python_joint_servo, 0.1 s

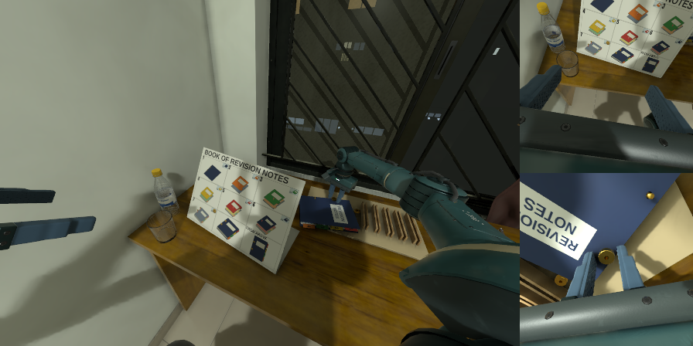R joints 65 54 -66 45 78 -82 64, 517 -551 802, 0 0 -100, 97 25 0, 29. L joints 52 60 -17 135 -92 81 13, 403 175 1113, 54 -56 -63, -75 -67 -5, 110. Torso joints 357. Base. Camera 112 -34 1305, 77 -32 -55, -38 -93 0
right.servo_j([1.128, 0.951, -1.149, 0.785, 1.353, -1.427, 1.108])
right.gripper.move(0.029)
left.servo_j([0.900, 1.051, -0.296, 2.350, -1.610, 1.416, 0.231])
left.gripper.move(0.110)
torso.move(0.357)
base.move(0.000, 0.000, 0.000)

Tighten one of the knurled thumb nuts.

right.servo_j([1.151, 0.956, -1.203, 0.782, 1.390, -1.411, 0.621])
left.servo_j([0.897, 1.052, -0.295, 2.351, -1.611, 1.414, 0.231])
